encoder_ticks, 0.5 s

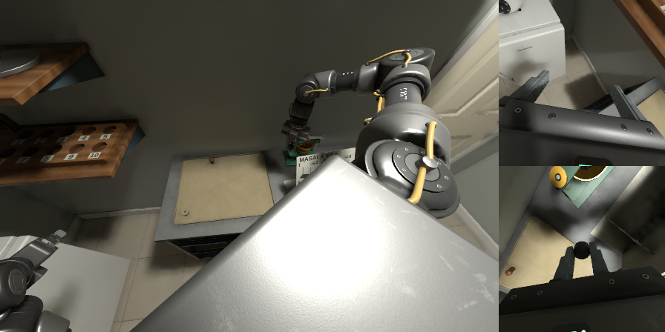R joints 96 77 -119 102 -67 -3 5, 389 -553 229, 0 1 -100, -94 -33 0, 27. L joints 12 1 11 135 -27 -102 29, 512 323 338, 69 21 -69, 29 -96 0, 110. Torso joints 945. Base. Head -41 54. Camera 105 -48 812, 45 -38 -81, -65 -76 0
3139,2919,694,3204,1290,2015,2100,27,2181,2056,2175,3586,1741,885,2381,110,945,0,0,2048,1587,2660

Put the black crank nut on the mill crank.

3147,2923,671,2914,1295,2131,1905,16,2177,2059,2175,3584,1738,891,2387,110,948,0,0,2048,1587,2660
